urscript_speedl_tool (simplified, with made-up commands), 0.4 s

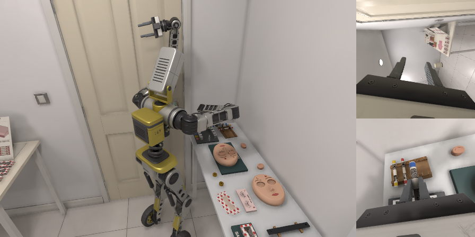R 290 863 1364, 67 73 13, 20 0 -98, 16. L -225 175 1345, -98 15 -16, 19 94 -28, 50. Base. Camera 960, -2 51 86, 100 3 0

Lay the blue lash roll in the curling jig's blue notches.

right: speedl(in_tool([-0.146, -0.074, -0.113, -0.06, 0.00, 0.07]), a=5)
right: rq_move(224)
left: speedl(in_tool([0.000, 0.000, 0.000, 0.00, 0.00, 0.00]), a=5)
left: rq_move(139)
set_base([0.000, 0.000, 0.000])
